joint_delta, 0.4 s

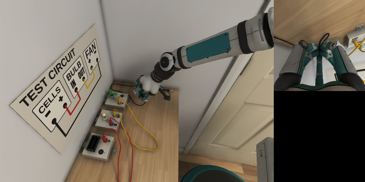R joints 14 24 106 25 24 -58, 683 -110 926, 49 5 -87, 80 38 47, 13, tips 0 -18 144, 16 -5 144, 6 7 140, -10 13 144, -8 -3 140. Torso joints 602. Camera 464 326 1452, 33 -61 -72, -88 -47 -1

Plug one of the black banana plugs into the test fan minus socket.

R498554416537561242488t501510494i483495491m497496498r505493495l507502495
